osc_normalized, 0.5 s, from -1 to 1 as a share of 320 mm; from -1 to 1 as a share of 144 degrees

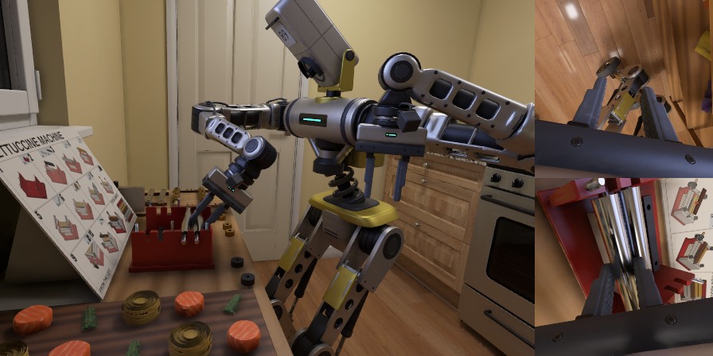R 454 37 76, 59 -24 -77, 72 -28 63, 23. L 220 340 197, 0 0 -100, 64 -77 0, 40. Base. Camera 709 703 341, -53 -82 -22, -84 54 5

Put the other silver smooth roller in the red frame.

[0.002, -0.001, -0.003, 0.000, 0.001, 0.001, 0.30, 0.000, 0.000, 0.000, 0.000, 0.000, 0.000, 0.28, 0.000, 0.000, 0.000]
